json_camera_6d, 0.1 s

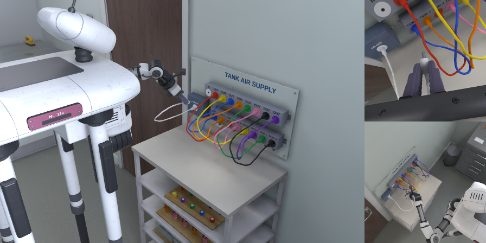R 13 -99 1559, 56 57 60, 38 46 -80, 13. Base. Camera 924, 0 -88 -47
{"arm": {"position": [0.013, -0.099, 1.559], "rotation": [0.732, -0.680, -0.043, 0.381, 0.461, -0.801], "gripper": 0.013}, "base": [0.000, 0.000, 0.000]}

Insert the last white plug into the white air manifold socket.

{"arm": {"position": [0.042, -0.118, 1.594], "rotation": [0.672, -0.737, 0.064, 0.529, 0.418, -0.739], "gripper": 0.000}, "base": [0.000, 0.000, 0.000]}
